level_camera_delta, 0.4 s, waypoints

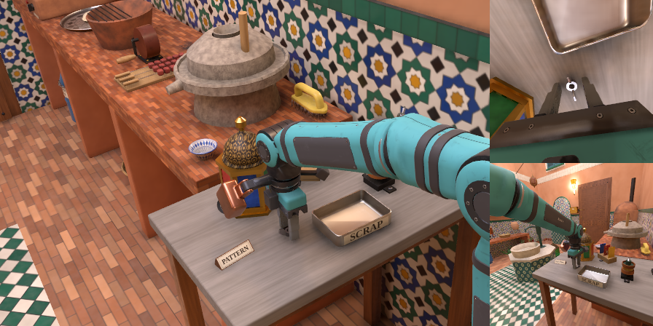R 6 827 993, 0 100 0, 39 0 -92, 40. Camera 843, -6 54 84, 99 11 0

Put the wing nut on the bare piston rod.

R499501499500500500460
